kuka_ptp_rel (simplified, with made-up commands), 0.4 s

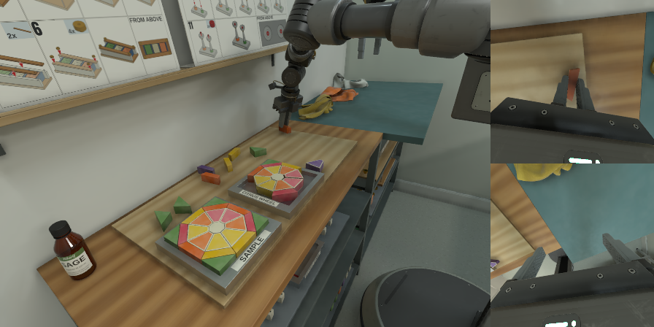R joints 127 27 -121 96 -75 31 154, 546 -252 274, 0 0 -100, 0 -100 0, 110. L joints 96 3 -123 63 -54 5 -32, 691 95 51, 29 -3 -96, -11 -99 0, 16. Torso joints 730. Base. Camera -9 827 420, 71 -52 -47, -63 -77 -10

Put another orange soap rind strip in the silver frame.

R: PTP_REL {A1 -0.01, A2 -0.16, A3 0.02, A4 -0.09, A5 -0.03, A6 0.05, A7 0.05}
L: PTP_REL {A1 4.26, A2 4.38, A3 2.04, A4 8.83, A5 -2.12, A6 -1.19, A7 1.14}
L: GRIP(13.5)
